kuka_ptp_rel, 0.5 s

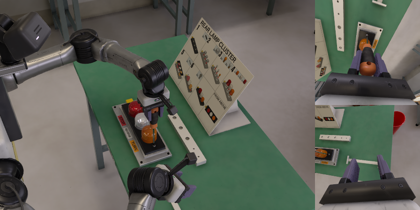R joints 61 73 -48 129 -117 70 41, 499 -328 1061, 70 16 -69, 23 -97 0, 48. L joints 93 11 -82 82 -89 99 -17, 546 -18 1035, 0 -1 -100, -100 -3 0, 31. Torso joints 276. Base. Camera 171 -855 1979, 30 65 -70, 91 -41 1

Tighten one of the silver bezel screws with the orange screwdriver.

L: PTP_REL {A1 0.44, A2 -0.35, A3 -0.58, A4 -0.44, A5 0.24, A6 -0.23, A7 58.61}
L: GRIP(0.0)
